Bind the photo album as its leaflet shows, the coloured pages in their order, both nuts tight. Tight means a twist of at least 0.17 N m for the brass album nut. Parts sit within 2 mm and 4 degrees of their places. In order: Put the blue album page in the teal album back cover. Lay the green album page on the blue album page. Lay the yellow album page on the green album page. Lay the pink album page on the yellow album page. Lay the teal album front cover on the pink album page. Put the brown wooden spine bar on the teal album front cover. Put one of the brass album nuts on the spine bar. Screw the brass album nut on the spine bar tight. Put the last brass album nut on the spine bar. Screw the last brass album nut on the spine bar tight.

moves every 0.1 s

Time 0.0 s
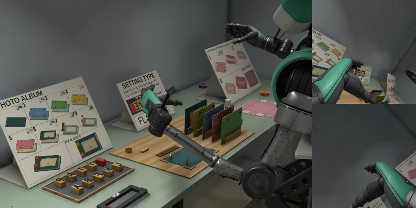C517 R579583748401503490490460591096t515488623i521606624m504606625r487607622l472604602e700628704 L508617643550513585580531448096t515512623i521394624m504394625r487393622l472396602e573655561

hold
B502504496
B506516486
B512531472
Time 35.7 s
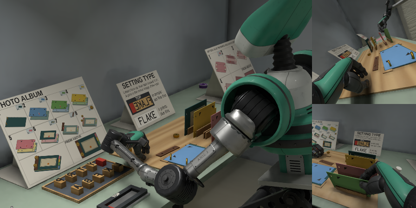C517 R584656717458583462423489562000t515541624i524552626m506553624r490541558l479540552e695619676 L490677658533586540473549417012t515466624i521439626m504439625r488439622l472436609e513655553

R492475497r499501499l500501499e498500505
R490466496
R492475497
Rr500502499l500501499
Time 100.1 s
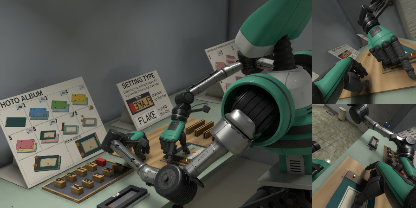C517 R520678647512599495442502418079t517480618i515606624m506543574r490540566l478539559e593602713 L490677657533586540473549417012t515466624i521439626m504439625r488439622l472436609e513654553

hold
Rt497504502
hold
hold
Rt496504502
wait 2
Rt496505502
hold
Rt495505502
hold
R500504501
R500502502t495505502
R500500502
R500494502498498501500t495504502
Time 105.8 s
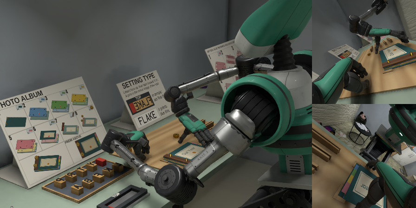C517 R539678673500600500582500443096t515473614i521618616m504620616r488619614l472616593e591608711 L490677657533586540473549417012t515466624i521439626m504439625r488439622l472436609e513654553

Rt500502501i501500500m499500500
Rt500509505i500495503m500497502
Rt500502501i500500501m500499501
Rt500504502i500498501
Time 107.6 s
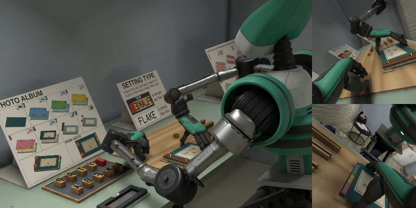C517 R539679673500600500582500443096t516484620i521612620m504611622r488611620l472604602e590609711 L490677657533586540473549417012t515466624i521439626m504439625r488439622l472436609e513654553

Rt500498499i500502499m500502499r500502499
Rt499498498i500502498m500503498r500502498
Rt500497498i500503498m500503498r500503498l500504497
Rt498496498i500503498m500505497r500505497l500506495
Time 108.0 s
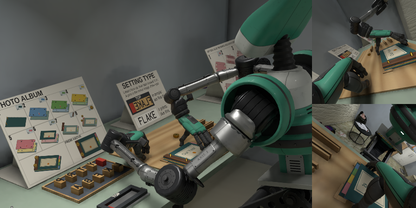C517 R539679673500600500582500443096t515481618i521614618m504614620r487614618l472607601e590609711 L490677657533586540473549417012t515466624i521439626m504439625r488439622l472436609e513654553

Rt497496499r500506496l500506495
Rt497497499r500504497
Rt500498499i500501500 Lt496520502
R499499500l500504497
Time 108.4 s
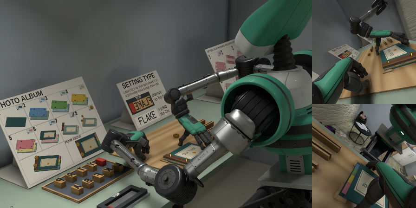C517 R539679673500600500582500443096t512477617i521616617m504618618r487619615l473609599e590609711 L490677657533586540473549417012t515466624i521439626m504439625r488439622l472436609e513654553

R499497500t503499499i500501500
R498492503500501500500l500504497e501493501
R496485507500503500500t501500500l499503497e502490502
R490479519500508500500e503489503
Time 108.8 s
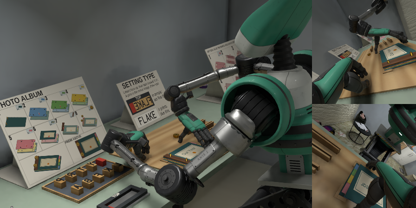C517 R538676674500600500581500441096t515476616i521618617m504618618r487619614l472614595e591607711 L490677657533586540473549417012t515466624i521439626m504439625r488439622l472436609e513654553

R482477535500514500500e503491503
R481481537500515500500
R489490521
R497499506 Lt496521502
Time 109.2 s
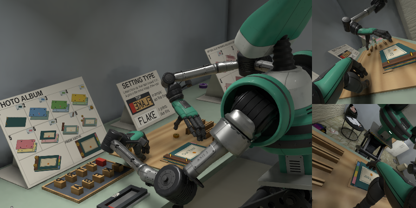C517 R532668685500600500570500429096t515476616i521618617m504618618r487619614l472612596e592604712 L490677657533586540473549417012t515466624i521439626m504439625r488439622l472436609e513655553

R499501500
hold
hold
Rt500502502i501497502m500499501r500491503
Rt500506504i502492505m501495503r500457502l501481509
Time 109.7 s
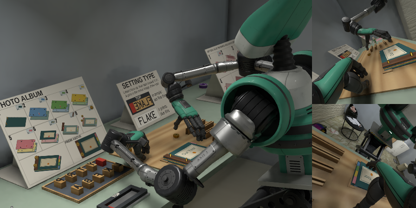C517 R532668685499600501570501429096t515477617i522616618m504617619r487613616l472612597e592604712 L490677658533586540473549417012t515467624i521439626m504439625r488439622l472436609e513655553

Rt502510506i502490506m502491506r501428477l504444504
Rt501510505i502492505m502490506r502438456l507429477
Rt500507503i501495503r501467456l505451455
Rr501492473l503483464 Lt497520502
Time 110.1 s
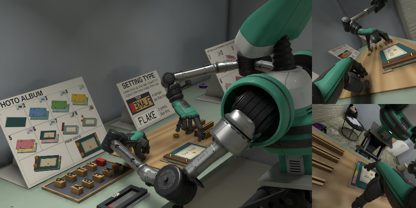C517 R532668685499600501570501429096t516488623i524607624m506607625r489541574l479538570e592604712 L490677657533586540473549417012t515467624i521439626m504439625r488439622l472436609e513655553

Rr501498493l500498484
Rr501500498l501500497
R497501504500502500500t499510501i500495501m500494500r500500497l500500496
R494501511500505500500t500515501i500489501m500489500l500501497
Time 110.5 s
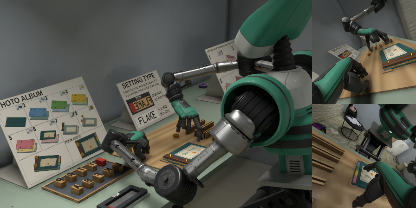C517 R532668686499600501569501428093t515494624i524600626m506603625r490540567l479539561e592605712 L490677658533586540473549417012t515467623i521439626m504439625r488439622l472436609e513655553

R492501516500507499500t500515501i500490500m500488500
R491501518500507499500t500512500i500494499m500488500
R490501518500507500500t500513500i500493499m500488500 Lt497519503
R490500518500507500500t500514500i500489500m500488500
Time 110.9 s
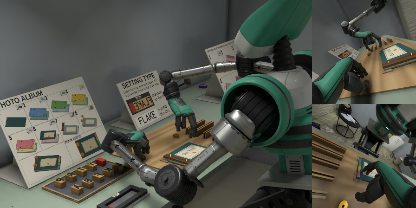C517 R528669693500600500561500421061t515511624i524589626m506587625r490540566l478539560e590606711 L490677658533586540473549417012t515466623i521439626m504439625r488439622l472436609e513655553

R491500518500507500500t500513500i500489500m500488500
R491501518500507500500i500489500m500488500
R491502518500508500500t500502500i500489500m500495500
R491501518500508500500t500501500i500495500m500495500e494499496
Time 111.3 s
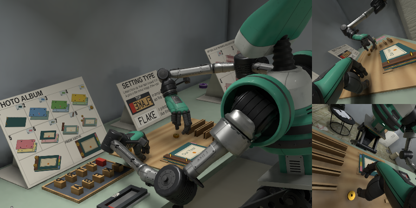C517 R525669701500600500552499415039t515521625i524574626m506575625r490540566l478539560e588607710 L490677657533586540473549417012t515466624i521439626m504439625r488439622l472436609e513655553

R491501518501507500500t500499500i500499500m500499500e493498495
R490500517501507501500t500506499i500498499m500495499r500500499l501500499e492500495
R492502515500506500500t500501500i500498500m500498500r501500500l501500500e492502494
R493503513500505500500t500504499i500497499m500498499e493503494
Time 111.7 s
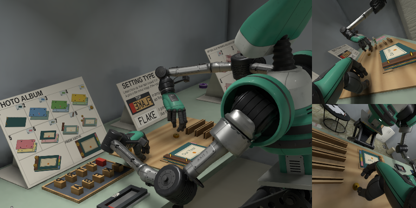C517 R522669707500600500544500410033t515523624i524572625m506571625r490540566l479539559e585607708 L490677657533586540473549417012t515466624i521439626m504439625r488439622l472436609e513655553

R495504509t500498500i500499500m500501500r500500501e495503495
R497505505501502500500
R498505502
R499506501 Lt496519503
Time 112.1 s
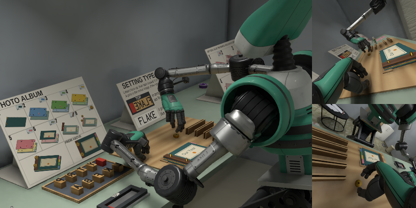C517 R521671709500600501542500409035t515522624i524572625m506572625r490540566l479539560e583608706 L490677657533586540473549417012t515466624i521439626m504439625r488439622l472436609e513655553

R499505501
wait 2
R499501500
hold
R499503500
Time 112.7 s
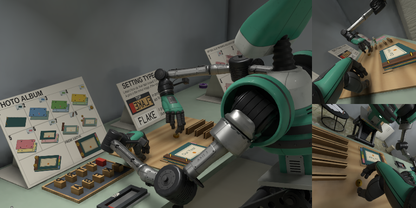C517 R521672709500600501542501409035t515522624i524572625m506572625r490540566l479539560e583609706 L490677657533586540473549417012t515466624i521439626m504439625r488439622l472436609e513655553

R499507500
R500511500
R500513500
R499511500
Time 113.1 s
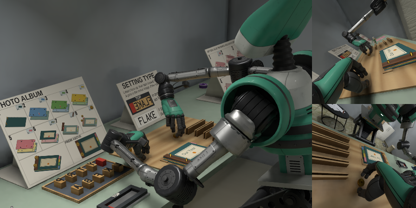C517 R521676709500600501542501409035t515522624i524572625m506572625r490540566l479539560e583611706 L490677657533586540473549417012t515466624i521439626m504439625r488439622l472436609e513655553

R498509500
hold
R499503501
Lt496520502
hold
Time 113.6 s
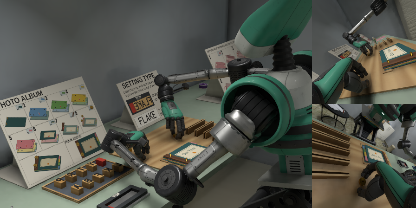C517 R521678709500600501542501409035t515522624i524572625m506572625r490540566l479539560e582612705 L490677657533586540473549417012t515466624i521439626m504439625r488439622l472436609e513655553

R499500500
Rt500504500i500496500m500495500
Rm500491500
Ri500496500m500496500
Rt500503500i500496500m500496500
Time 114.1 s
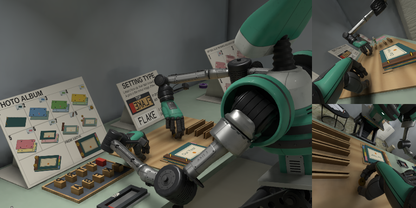C517 R521678709500600501542501409026t515525624i523568625m506566625r490540566l479539560e582612705 L490677657533586540473549417012t515466624i521439626m504439625r488439622l472436609e513655553

Rt500503500i500496500
Rt500503500i500496500m500497500
Rt500503500i500498500
Rt500504499r500500499
Rt501513496i499494498m500494497r500500497l500500498
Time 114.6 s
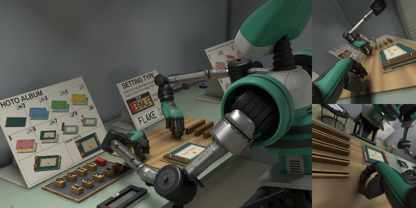C517 R521678709500600501542501409021t515528624i524564625m506564625r490540566l479539560e582612705 L490677657533586540473549417012t515466624i521439626m504439625r488439622l472436609e513655553

Rt502520493i499490497m500491496l500500497 Lt496520502
Rt501516495i499491497r500500497
Ri499491497r500500497l501500497
Rt501514496m500492497r500500497
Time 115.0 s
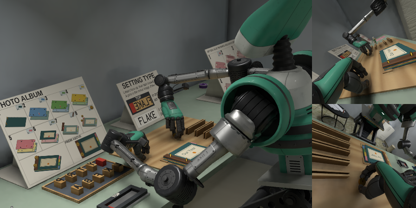C517 R521678709500600501542501409017t515531623i524563625m506563624r490540562l479539556e582612705 L490677657533586540473549417012t515466624i521439626m504439625r488439622l472436609e513655553

Ri498492498r500500497l501501498
R499499500t502513497i498493498m500493498r500500497l500500498
R499497500t502512497l500500498
R500494496500498500500t502511497i499494498m499494498r500501497l500500498
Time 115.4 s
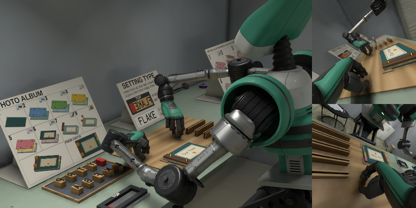C517 R521678709500600501542501409017t515530624i523563625m506562625r490540559l479540554e582612705 L490677657533586540473549417012t515466624i521439626m504439625r488439622l472436609e513655553

R501491489500494500500t502510497i499495498m499495498l500501498
R502490476500487500500t501509498i499495499
R503490462499479500500t501508498i499496499m500496499r499501499l500501499e499490501
R504491450499472500500l500501499e494489497
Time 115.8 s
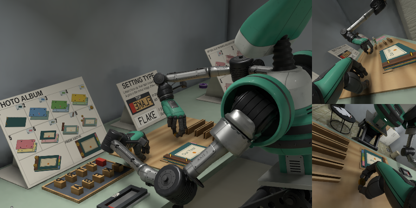C517 R522674700499600501557501418018t515530624i523563625m506562625r490541557l479541552e584609706 L490677658533586540473549417012t515466624i521439626m504439625r488439622l472436609e513655553

R504492443500468499500t501508498r500502499e490491492
R505494439500466499500t501507498m500497498e485493488
R505494438500465499500r500502499e482494484
R505493438499465499500i500496499m500497499e479494480 Lt497520503
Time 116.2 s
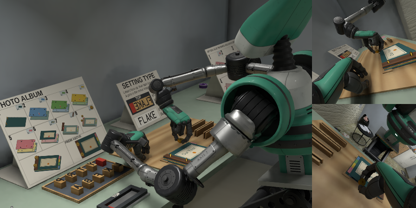C517 R524671676499600501588501453018t515529624i523563625m506562625r490543556l478541551e578605702 L490677657533586540473549417012t515466624i521439626m504439625r488439622l472436609e513655553

R505493438499465499500t501508498e478495476
R506495440500466500500t501510498i499495499m500496499e477495473
R505495444500469500500e477496471
R504499454499474499500i499494498m500494498e481498473
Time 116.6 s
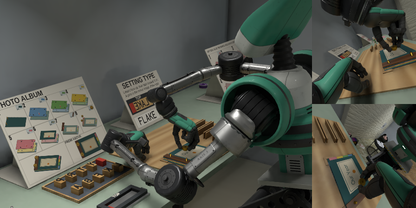C517 R527668652499600501600501498018t516530624i523563625m506563625r490543556l478541551e569603691 L490677657533586540473549417012t515466624i521439626m504439625r488439622l472436609e513654553

R502504467499481499500t500508498m500495498
R501505481500489500500t500507499i500495499m500496499
Rt500507498i500496499
Rt501506498i499497499m500497499r500500501
